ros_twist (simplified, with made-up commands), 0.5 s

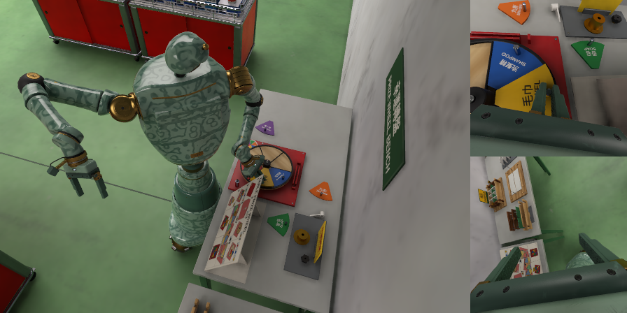R 321 -421 505, 54 2 -84, -57 -73 -38, 110. L 253 301 82, 52 41 -75, 60 -80 -1, 11. Base. Camera 1011 -176 1501, -54 23 -81, 36 93 2

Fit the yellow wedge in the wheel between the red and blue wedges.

right_twist: {linear: {x: 0.000, y: 0.000, z: 0.000}, angular: {x: 0.00, y: 0.00, z: 0.00}}
right_gripper: {position: 0.110}
left_twist: {linear: {x: 0.000, y: 0.000, z: -0.022}, angular: {x: 0.00, y: 0.00, z: 0.00}}
left_gripper: {position: 0.000}
cmd_vel: {linear: {x: 0.000, y: 0.000}, angular: {z: 0.000}}
